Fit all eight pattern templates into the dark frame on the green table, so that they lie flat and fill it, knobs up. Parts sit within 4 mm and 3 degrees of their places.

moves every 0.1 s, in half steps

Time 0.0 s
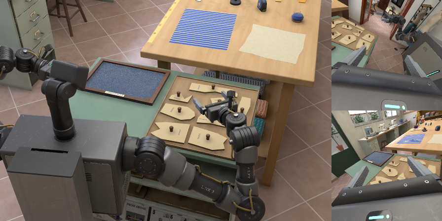C541 R541754567464514592593499537110e569794469 L414742575592526472477478405110e309769574

hold
R500496500 L500496500
R500488500e500488500 L500488500e500488500
R500474500e498474499 L500476500e500474500
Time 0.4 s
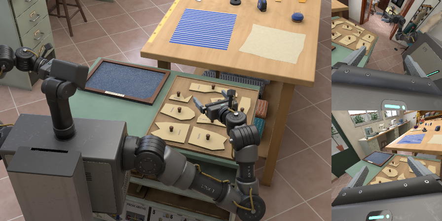C541 R541752568464514592593499537110e569793469 L414740575592526472477478405110e309768575

R498462499e498462499 L498464499e498462499
R498454499e502454501 L499454497e500456500
R500444500e505446503 L501444498e503448504
R500446500e505448503 L500446500e503450504
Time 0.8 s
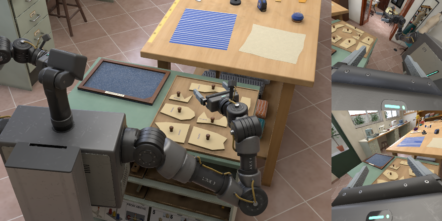C541 R541742568464514592593499537110e570783469 L414729575592526472477478405110e309758575

R500454500e502454501 L500454500e502454501
R500458500e498458499 L500456500e500456500
R500458500e498458499 L500458500e498456499
R501458498e500458500 L500458500e498458499
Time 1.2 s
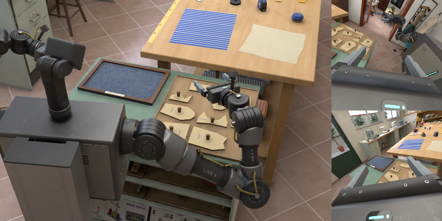C541 R541732568464514592593499537110e570773469 L414720575592526472477478405110e309748575

R500460500e500462500 L500460500e500462500
R500460500e500460500 L500460500e500460500
R500460500e500460500 L500460500e500460500
R498460499e500460500 L498460499e500460500
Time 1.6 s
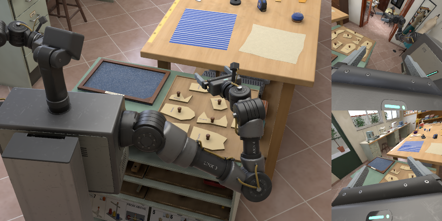C541 R541724568464514592593499537110e570765469 L414712575592526472477478405110e309740575

R498462499e498462499 L498462499e500462500
R500460500e498460499 L500460500e500460500
R500458500e500458500 L500458500e500458500
R500458500e500460500 L500458500e500458500
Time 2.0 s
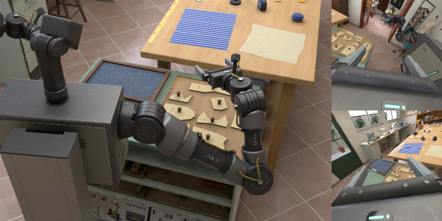C541 R541715568464514592593499537110e570756469 L414703575592526472477478405110e309731575

R500466500e496466498 L500466500e499464497
R500478500e492478498 L500480500e497476496
hold
L500498500
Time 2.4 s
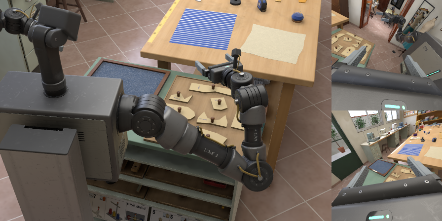C541 R541712567464514592593499537110e569751469 L414700574592526472477478405110e309726574

R500500500
hold
hold
hold
B501500495
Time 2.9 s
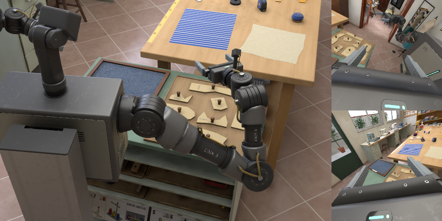C541 R541712567464514592593499537110e569752469 L414699575592526472477478405110e309726574

B502500487
B503500477
R503500499 B504500469
B506500461
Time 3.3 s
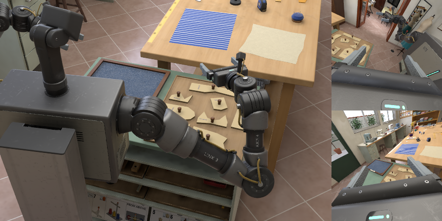C541 R547711561469514594595499531110e569751461 L420699576590526466471478407110e316726582

L503500499 B507500454
R501500498 B508500446
B509500440
B510499434
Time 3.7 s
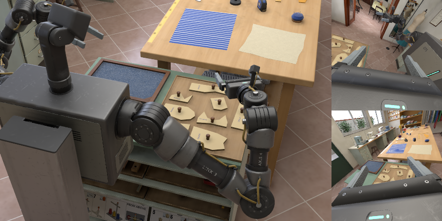C541 R560711543485514598599499516110e566752441 L437699578584526452457478412110e335726601

B510499430
B511499426
R501500498 B512499422
B512499419
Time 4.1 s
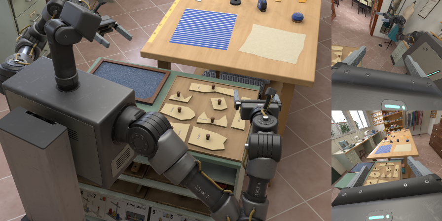C541 R573711515507514599600499493110e556752414 L462699577571526435439478424110e367726622

B512499418
L501498498 B512499417
B512499419
B512499421
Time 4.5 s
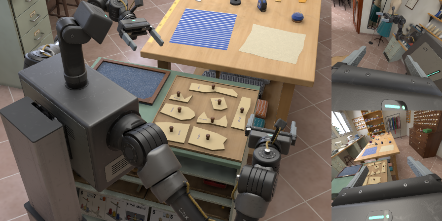C541 R581712481531514594595499469110e539752388 L488699568553526419422478442110e407726635

B512499423
B511499426
B510499431
B510499435
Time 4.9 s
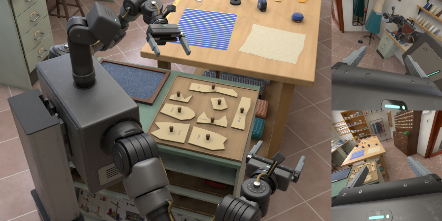C541 R580712450551514585586499448110e518752368 L509699555533526409411478461110e446726639

B509499441
R499498502 B508499447
B506499455
L496500503 B505500462
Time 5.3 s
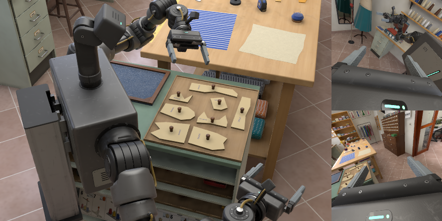C541 R575712428564514575576499435110e501752357 L522699543518526405405478476110e473726636

R499500502 B504500471
B504500479
R501500503 B502500487
L501500503
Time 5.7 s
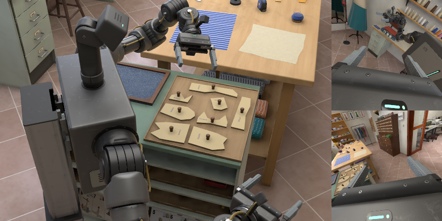C541 R572712419570514570571499430110e493752353 L527699538511526404404478483110e485726634

R498498504
hold
hold
hold
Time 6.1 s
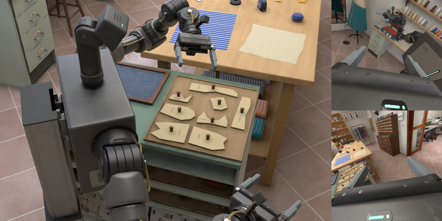C541 R571711419570514570571499430110e493752353 L527699538511526404404478483110e484726634

L503504504500498500460
L503510511502494501460
L507524526504486500460
L514540543507476499460
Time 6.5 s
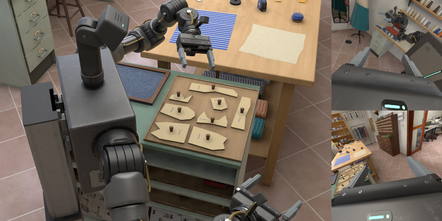C541 R572712419570514570571499430110e493752353 L528702540516527405405478477083e481727636

L523560568510464498460
L529576587513454500474
L530586597515448501500
L530590602516446504500
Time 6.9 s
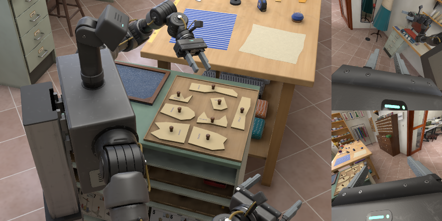C541 R572712419569514571571499430110e493752353 L534717557544535417417481448042e463731643

L531592604515446506500
L533592605515444506500
L530594606514444507500
L528594610513444509500
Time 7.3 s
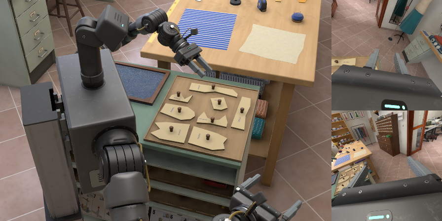C541 R572712419570514570571499430110e493752353 L540736579570545445445485418042e445733647

L527594611512442511500
L527592609511442513500
L525594608509444514500
L524594610509444514500
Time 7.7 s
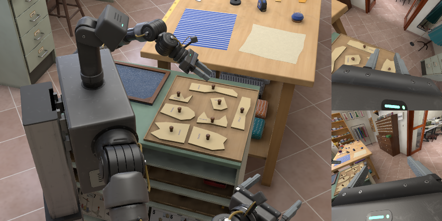C541 R572712419570514570571499430110e493751353 L545756603581555480483489402042e438737646

L522594609508444515500
L520592608506444514500
L520592608503442515500
L519594607501442516500
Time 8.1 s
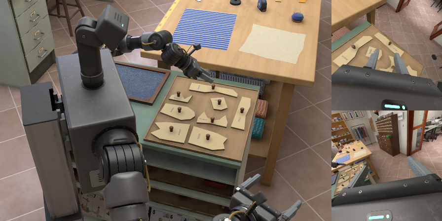C541 R572711419570514570571499430110e493751353 L549776626576564514524493403042e441744643

L517592606501444516500
L515594605499444515500
L513590600497444514500
L514582591497448514500
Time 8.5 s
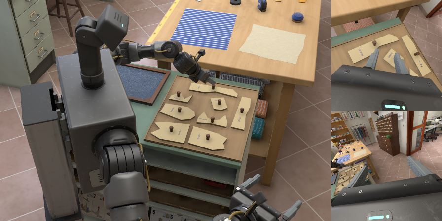C541 R572712419570514570571499430110e493751353 L552795648557572540560497420042e450752638

L513570574496456512500
L511552553498468508500
L507530531498480504500
L504512513499490502500
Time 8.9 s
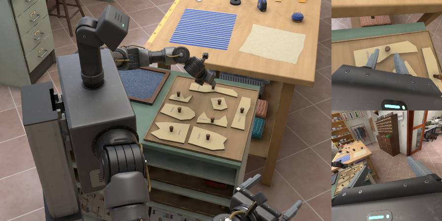C541 R572712419570514570571499430110e493751353 L553806660541576550577500436042e458755633

L503504504
hold
hold
hold
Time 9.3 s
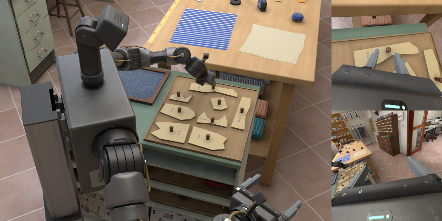C541 R572712419570514570571499430110e493752353 L554807661539576551579501438042e459755633

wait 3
L503498499
hold
L500500500
hold
hold
L502502501
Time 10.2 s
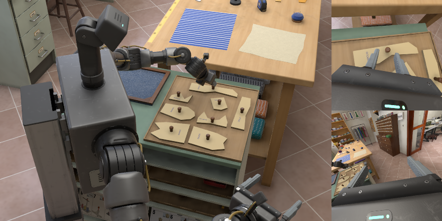C541 R572712419570514570571499430110e493752353 L554807661540576551579500438042e460755633

L506508501
L513520505
L518530509
L519532515
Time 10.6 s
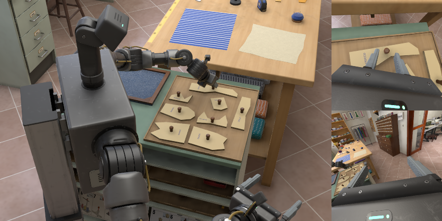C541 R572712419570514570571499430110e493752353 L556811662539576551579501438042e462755632

L518532516498502499490
L511524513
L505512507
hold
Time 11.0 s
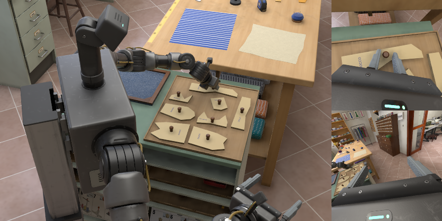C541 R572712419570514570571499430110e493751353 L559816665540577550578500438032e464755631

L500500500
hold
L500500500500500500468
hold
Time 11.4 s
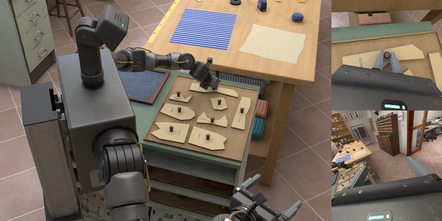C541 R572712419570514570571499430110e493751353 L559816665540577550578500438017e465755631

hold
hold
L500492500
L500478500
L500462500
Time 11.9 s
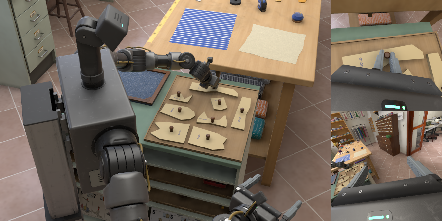C541 R572712419570514570571499430110e493752353 L559814665540577550578500438017e464755631

L500450500
L500448500
L499460502
L500476500
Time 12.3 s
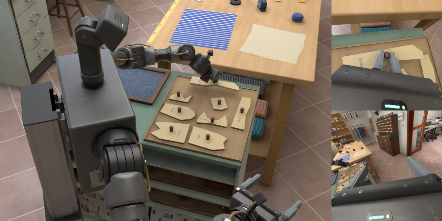C541 R572712419570514570571499430110e493752353 L559804665540576550578500438017e464752633

hold
hold
hold
L497500501501502498500
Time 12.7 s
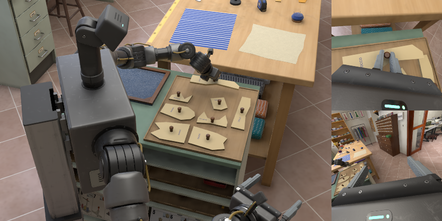C541 R572712419570514570571499430110e493752353 L559803665540576550578500438017e465752633

L490500502500508500500
L470498505500520500500
L449498507500534500500e422488532
L421500513500550500500
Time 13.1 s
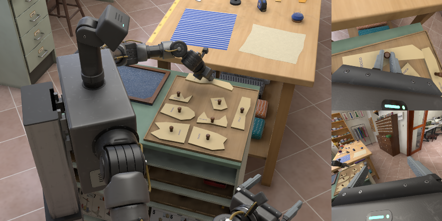C541 R572712419569514571571499430110e493751353 L552803666549576542566500425017e455751637

L402500514500564500500
L389498514500572500500
L383498511500576500500
L379496511500578500500
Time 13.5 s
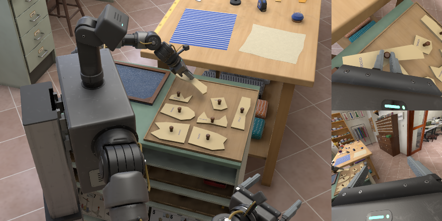C541 R571711419569514571571499430110e493752353 L528803669563576513520501402017e428737646

L379496511500578500500
L376496512500578500500
L376498512499576502500
L380502514499572502500
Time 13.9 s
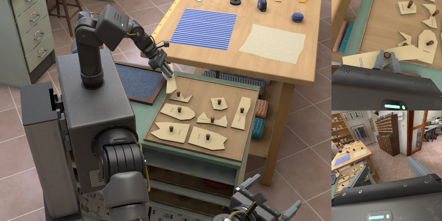C541 R571711419570514570571499430110e493752353 L503803671560577478465501406017e416722649

L392508513499566502500
L414520509498552499500
L442528503498536499500
L469536499500520500500
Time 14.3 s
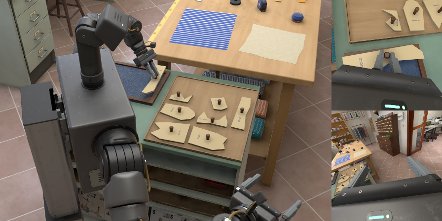C541 R572711419570514570571499430110e493752353 L487807673550576459436501423017e424724649

L488536501500510500500
L496526500
L500510500
L500504500
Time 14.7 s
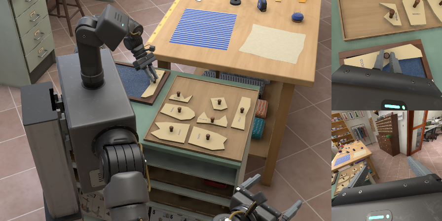C541 R572712419570514570571499430110e493751353 L486812673549576458434501425017e429727649

hold
hold
hold
L499500497499502502500
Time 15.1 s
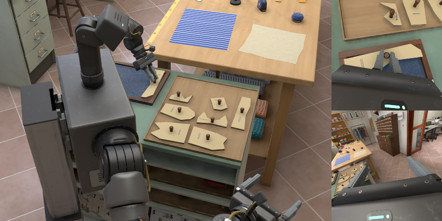C541 R572712419570514570571499430110e493751353 L486812673549576458434501425017e429727649

L498498495499508502500
L498498495499508502500
L499502497
L498506499500502500500e499496502
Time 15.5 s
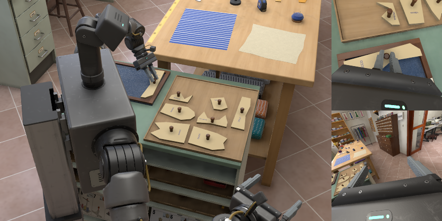C541 R572712419570514570571499430110e493751353 L486812672547576456431500427017e432725650

L498508499e497496501
L500508500e500498500
L501512498
L500500500
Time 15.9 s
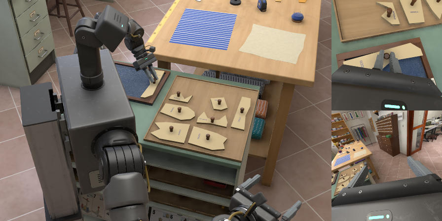C541 R571712419570514570571499430110e493752353 L486813672547576456431501428017e431725650

L502500501
hold
hold
hold
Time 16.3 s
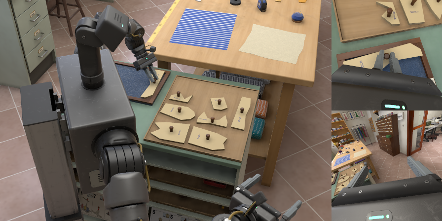C541 R572712419570514570571499430110e493752353 L486813672547576455431500428017e431724650

hold
L501496498
L499490497502504501500
L499486497501506503500
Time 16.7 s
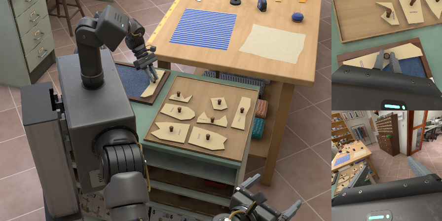C541 R572711419570514570571499430110e493752353 L486812672545577455430500429017e431724650

L499486497501506503500
L501494498501506503500
L498504499e505494498
L500506500e501492503
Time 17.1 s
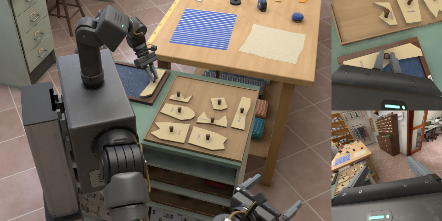C541 R572712419570514570571499430110e493752353 L486811672543578454427499431017e433722650

L500504500e496496498
hold
hold
hold
L497504501
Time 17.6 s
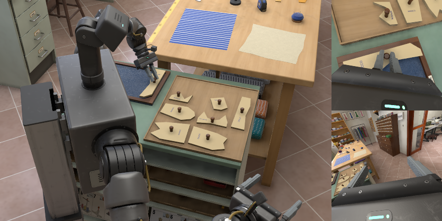C541 R572712419570514570571499430110e493752353 L486811672543578454428499431017e433722650

L497510501
L500512500
L500510500
L502508501e498496499
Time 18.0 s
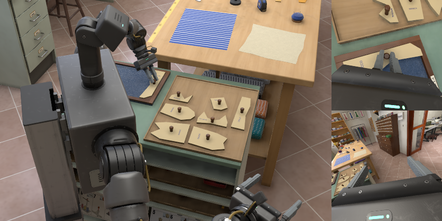C541 R572712419570514570571499430110e493752353 L485814672543578454427499431017e434723650

L502508501
L500508500
L500508500
L500504500
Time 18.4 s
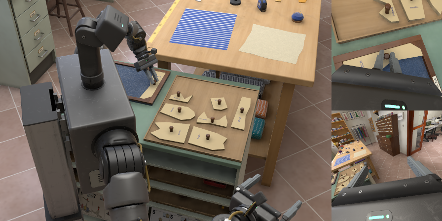C541 R572711419570514570571499430110e493751353 L486815672543578454427499431017e434723650

hold
hold
L499500502
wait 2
L500500500
L500502500500500500511
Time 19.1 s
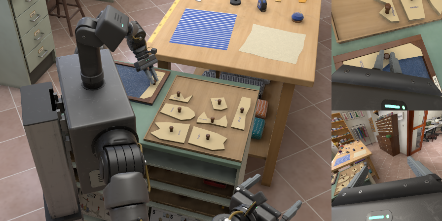C541 R572712419570514570571499430110e493752353 L486815672543578454427499431017e434723650

hold
hold
hold
L500498500500500500514
